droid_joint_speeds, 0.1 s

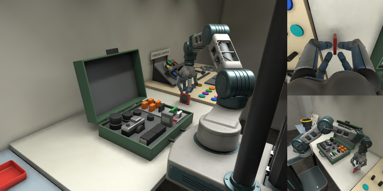R joints 86 -41 46 72 0 62 -87, 410 -509 94, -1 0 -100, 75 66 0, 31, tips 0 -25 157, 25 0 157, 0 25 158, -25 0 158. Torso joints 592. Base. Camera -92 680 563, 53 -76 -38, -81 -58 4

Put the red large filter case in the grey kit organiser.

[-0.02, 0.03, 0.14, 0.02, -0.01, -0.15, 0.07, 0.81, 0.000, 0.000, 0.000, 0.000, 0.000, 0.000, 0.000, 0.000, 0.000, 0.000, 0.000, 0.000, -0.001, 0.000, 0.000, 0.00]
